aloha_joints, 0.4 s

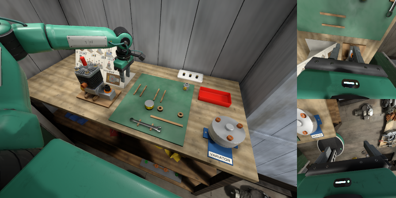R joints 150 83 -128 124 -72 104 -139, 397 -423 254, 0 0 -100, 0 -100 0, 110. L joints 115 54 -117 102 -81 84 -49, 583 349 151, 0 9 -100, -100 5 0, 43. Torso joints 577. Base. Head 22 46. Camera 128 29 548, 64 26 -73, 37 -93 0
[2.009, 0.951, -2.047, 1.777, -1.420, 1.474, -0.858, 0.39, 2.612, 1.447, -2.229, 2.171, -1.261, 1.816, -2.419, 1.00, 0.577, 0.000, 0.000, 0.000, 0.381, 0.810]

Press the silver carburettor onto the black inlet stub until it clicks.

[1.930, 0.724, -1.985, 1.618, -1.364, 1.433, -0.839, 0.39, 2.613, 1.448, -2.228, 2.172, -1.260, 1.817, -2.418, 1.00, 0.577, 0.000, 0.000, 0.000, 0.379, 0.810]
